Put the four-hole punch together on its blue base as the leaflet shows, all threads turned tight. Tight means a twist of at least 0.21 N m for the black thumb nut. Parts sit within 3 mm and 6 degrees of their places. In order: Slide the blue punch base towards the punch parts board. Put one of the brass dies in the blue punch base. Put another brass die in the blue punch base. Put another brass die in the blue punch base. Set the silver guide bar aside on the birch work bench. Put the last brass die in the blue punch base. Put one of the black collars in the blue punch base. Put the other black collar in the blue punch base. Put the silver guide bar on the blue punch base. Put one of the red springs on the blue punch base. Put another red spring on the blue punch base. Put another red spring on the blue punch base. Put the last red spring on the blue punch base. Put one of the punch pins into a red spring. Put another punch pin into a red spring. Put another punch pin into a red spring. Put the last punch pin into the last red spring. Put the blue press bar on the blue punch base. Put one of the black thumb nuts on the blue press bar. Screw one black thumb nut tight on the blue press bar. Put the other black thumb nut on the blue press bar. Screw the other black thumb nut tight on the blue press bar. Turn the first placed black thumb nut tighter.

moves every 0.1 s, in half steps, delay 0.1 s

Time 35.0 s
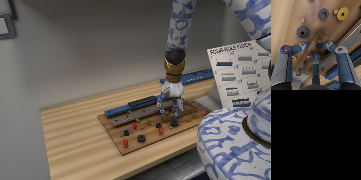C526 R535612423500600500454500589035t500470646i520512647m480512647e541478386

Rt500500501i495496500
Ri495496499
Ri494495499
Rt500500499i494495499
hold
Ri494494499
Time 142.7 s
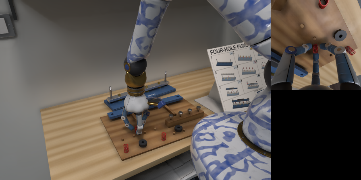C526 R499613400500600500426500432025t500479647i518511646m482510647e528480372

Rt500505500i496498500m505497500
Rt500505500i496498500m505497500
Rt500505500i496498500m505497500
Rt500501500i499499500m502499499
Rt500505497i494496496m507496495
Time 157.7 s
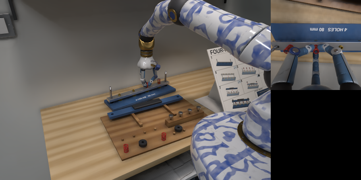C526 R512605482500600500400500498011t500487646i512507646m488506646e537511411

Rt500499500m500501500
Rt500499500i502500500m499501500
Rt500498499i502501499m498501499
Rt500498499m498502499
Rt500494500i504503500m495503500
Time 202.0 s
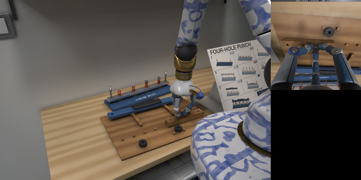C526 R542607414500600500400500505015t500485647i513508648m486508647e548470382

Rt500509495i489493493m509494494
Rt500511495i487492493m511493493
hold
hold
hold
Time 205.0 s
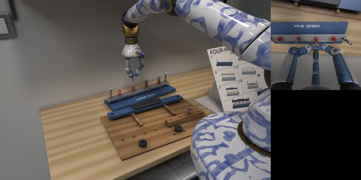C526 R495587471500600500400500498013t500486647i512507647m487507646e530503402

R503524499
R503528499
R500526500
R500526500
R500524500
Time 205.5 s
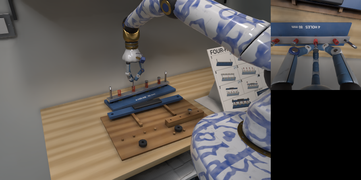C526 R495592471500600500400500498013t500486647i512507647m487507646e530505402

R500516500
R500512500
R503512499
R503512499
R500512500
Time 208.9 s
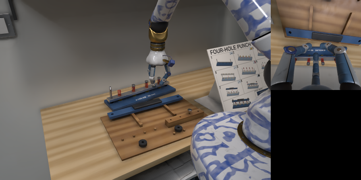C526 R523588445499600501400499497027t500478647i519511647m482511646e542475384

R580506428
R578510432
R573516434
R563522443
R552526454
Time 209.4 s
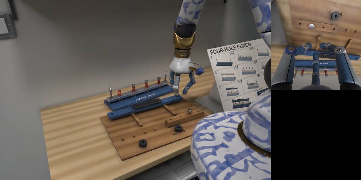C526 R544591426499600501400499496027t500478647i519511647m482511646e554465375

R536530469499500497500
R519532484
R507526494
hold
hold
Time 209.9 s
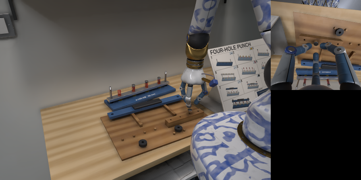C526 R552598419500600500400500496027t500478647i519511647m482511646e556465378

hold
R500512500
R499524497
R498530499
R500528500
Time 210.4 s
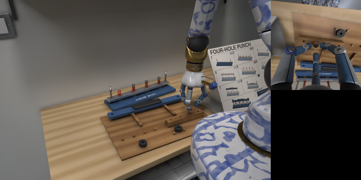C526 R552601419500600500400500496027t500478647i519511647m482511646e555467380

R500522500
R500516500
R500508500
hold
hold
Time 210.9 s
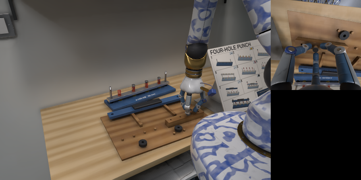C526 R552607419500600500400500496027t500478647i519511647m482511646e554470385

R500500500t500503499i497498499m502499500
Rt500506499i495497499m504498500
Rt500505500i495497500
Rt500504500i496498500m504498500
Rt500504500i496498500m504497500
Rt500505500i495497500m504497500
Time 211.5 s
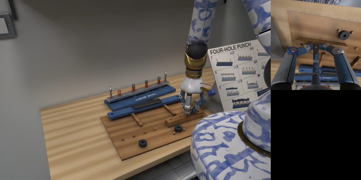C526 R552607419500600500400500496017t500484646i514508647m485509646e554470385

Rt500501500i498499499m501499499
Rt500505497i492495495m507496495
Rt500510494i487492491m513492492
Rt500513493i484491490m516491490
Rm515491491
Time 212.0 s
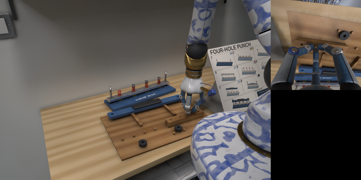C526 R552607419500600500400500496013t500485646i512507646m487507646e554470385

hold
hold
R500486500
R500472500
R497458501
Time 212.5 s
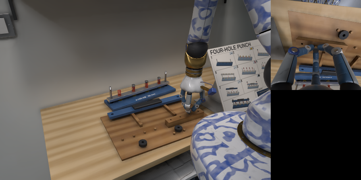C526 R552606419500600500400500496013t500486646i512507646m487507646e554469384

R487450506e497480458
R463454522
R439464536
R422472545
R412474549
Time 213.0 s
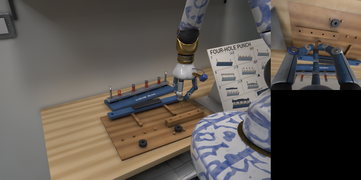C526 R542594424500600500400500496013t500486646i512507646m487507646e552466376

R409476550
R409478552
R409480552499502502500
R409482550e455538517
R409482552
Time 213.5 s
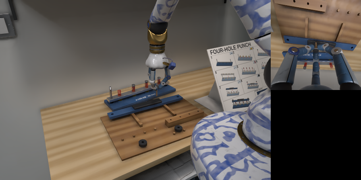C526 R520588437501600500400501497012t500486646i512507646m487507646e541473379

R409484550
R409486552
R411488553
R414492550
R420494546
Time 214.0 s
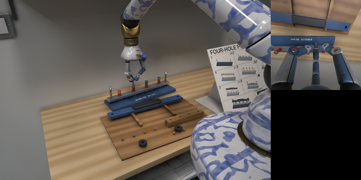C526 R495584451501600499400501498012t500486646i512507646m487507646e529487386

R431498540
R444506534501502503500
R463516522
R482522512
R494514504
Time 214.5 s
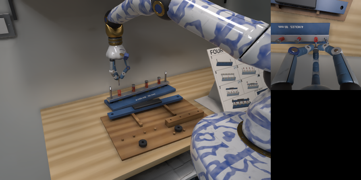C526 R478585461501600499400501498012t500486646i512507646m487507646e523505396

R497504501
hold
hold
R502512501
R502526501i486491492m514491492
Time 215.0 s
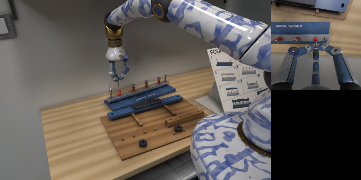C526 R477587461500600500400500498012t500486646i512507646m487507646e523506396

R502530501
R502528501
R502524501
R500522500
R501518498
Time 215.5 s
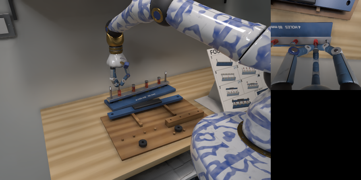C526 R478594461500600500400500498013t500486646i512507646m487507646e522509397

R500512500
R500510500
R500510500
R500512500
R500516500
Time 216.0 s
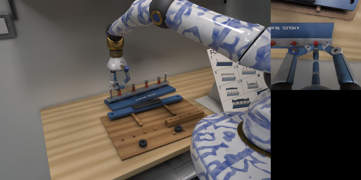C526 R478598461500600500400500498013t500486646i512507646m487507646e522511398

R500516500
R500514500
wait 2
Rt500509495i489493494m511493494
Rt500503498i496498498m504498498
Rt500499500i501500500m499500500
Rt500499500i501501500m499501500
Rt500498500i501501500m498501500
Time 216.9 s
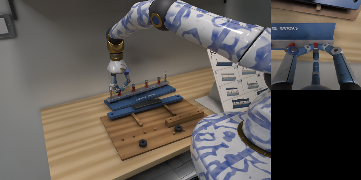C526 R478601461500600500400500498014t500485646i513507646m487508646e522512398

Rt500498500i502501500m498501500
Rt500496500i503502500m497502500
Rt500497500m498501500
Ri503502500m498501500
Rt500499500
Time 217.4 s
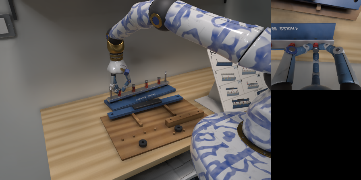C526 R478601461500600500400500498023t500480646i516509646m483510646e522513398

R500498500t500499500i502501500
R500486500m499501500e497494492
R503474499500502500500t500496500i503502500m496502500
R512468492500516500500t500491500i508504500m492505500
R528468483500532500500t500486501i512507501m488507501
R545478473500550500500t500485501i513508501m487507501
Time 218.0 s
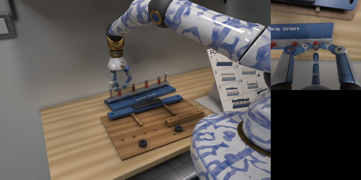C526 R479597460500600500400500503032t500476646i521512646m479512646e521509396

R560490461500562500500i509506500
R573500456498572499500t500495500
R576506453498576499500e506450457
R573512456498572499500m499501500e503464460
R567516460499568497500
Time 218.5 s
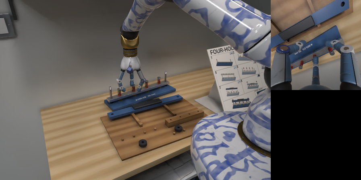C526 R493595451499600500415499552061t500461647i533519647m467519647e524492385

R556522466499558497500
R543526472498548499500
R525528484498532499500
R510526495499516497500
R503518499501506498500
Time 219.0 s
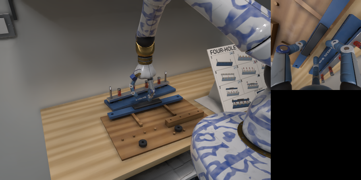C526 R509601442499600500457500590062t500461647i533520647m467519647e524488380

R500506500500502500500
hold
hold
R502512501
R504524501
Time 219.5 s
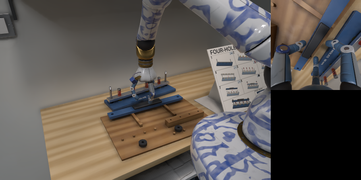C526 R509603442500600500460500591062t500461647i533520647m467519647e523489381

R503530503500502500500
R502530501
R500526500
R500520500
R500510500
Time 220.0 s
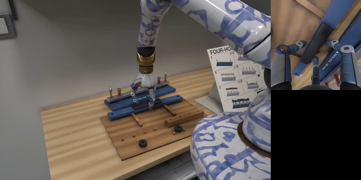C526 R509611442500600500460500592062t500461647i533520647m467519647e522493384

hold
hold
Rt500503500i498498500m503498500
Rt500505500i496497500m505497500
Rt500506500i496497500
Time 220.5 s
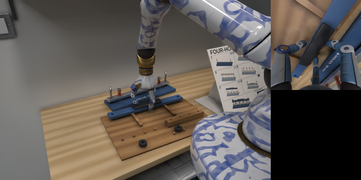C526 R509612442500600500460500592059t500463647i533519647m468519647e522494384

Rt500506500i496497500m505497500
Rt500506500i496498500m505497500
Rt500500499i496498500m505497500
Ri499500500m505497500
Rt500500499m505496499
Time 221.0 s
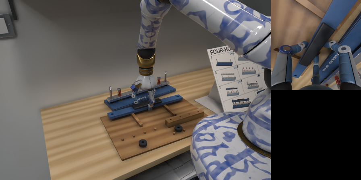C526 R509612442500600500460500592048t500466647i527516647m474516647e522494384

Ri501500500m505496499
Rt500500501m505496499
Rm505496499
Rm505495500
Rm505495500
Rt500501499m505495499
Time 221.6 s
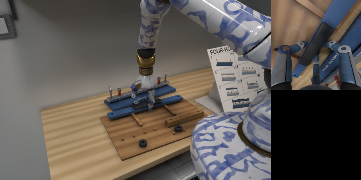C526 R509612442500600500460500592046t500465648i528516647m479514648e522494384

Rt500508498i493496498m507494496
Rt500518494i482490493m517488490
Rt500526490i473484486m526483483
Rt500527488i477485486m524481482
Rt500529488i486485491m517480487
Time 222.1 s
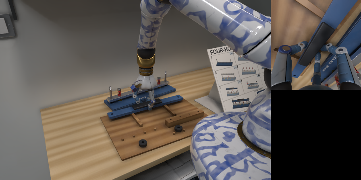C526 R509612442500600500460500592028t500467647i512513642m493512643e522494384

Rt500527489i488486492m514483488
hold
Rm513482487
hold
R500496500
R500488500
R500478500
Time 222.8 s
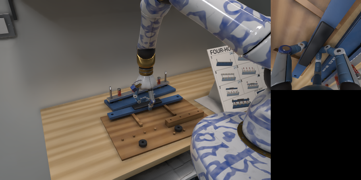C526 R509612442500600500460500592025t500467647i509512641m496512642e522494384

R500466506500498500500
R498454516500496500500
R494448532500496500500
R490446548500494500500e504504512
R489448560500494500500
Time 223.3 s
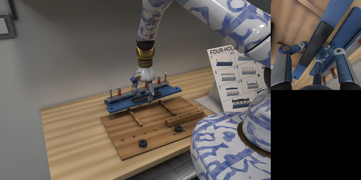C526 R509604445500600500459500591025t500467647i509512641m496512642e524491383

R486450568500494500500
R488452570500492500500
R488456570500492500500
R486460570500494500500
R486466568499494502500
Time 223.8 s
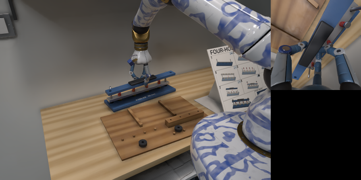C526 R505590464501600500453500588025t500467647i509512641m496512642e526496392

R488476558501494503500
R493486546502496501500i489486490m512481488
R495500528502498501500
R497510514
R499508504
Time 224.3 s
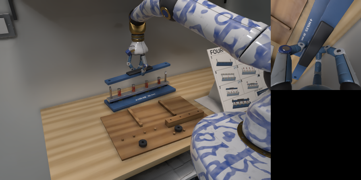C526 R502586478501600500449501586025t500467647i509512641m496512642e530507403

R500500500
hold
hold
R501502503492502499500
R502506505486504499500
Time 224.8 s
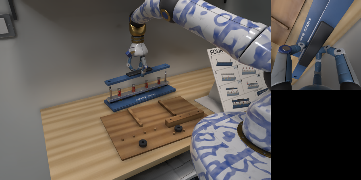C526 R502587479500600500449500586025t500466647i508512641m496512642e530508404

R504510506
R502510501497502501500
R500510496
R501514498
R500514500i490485490
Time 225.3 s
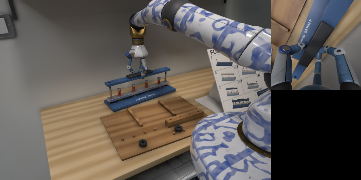C526 R502591479500600494451506587025t500466647i508512641m496512642e532515409

R500514500
R502514501m511480487
R503514499
R501512498
R500508500
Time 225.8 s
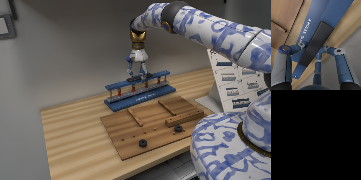C526 R502596479500600494451506587025t500466647i508512641m496512641e532517409

R500508500
R500510500
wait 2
R501500498t500521493i492489493m511487491
Rt500507498i497496498m503495498
Rt500499500i501500500m499500500
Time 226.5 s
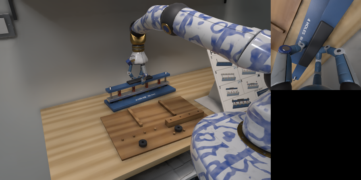C526 R502598479500600494451506587025t500466647i509512641m496512641e531518409

Rt500499500i501500500m499500500
Rt500499500i502501500m498501500
Rt500498500i502501500m498501500
Rt500495499i508503501m491502501
R502500501t500490499i520508504m477509503
Rt500494500i519505505m469510504
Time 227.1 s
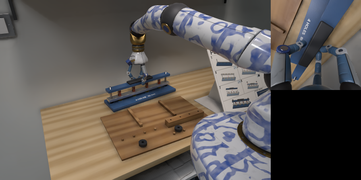C526 R502598479500600494451506587033t500462647i512514641m493514642e531518409

Rt500498500i515503504m478505503
R500498500t500503500m490500502
R500484500t500504500i504500501
R501468498500498500500t500502500i498498500m501498500
R503452493500486500500t500506500i496497500m506496500
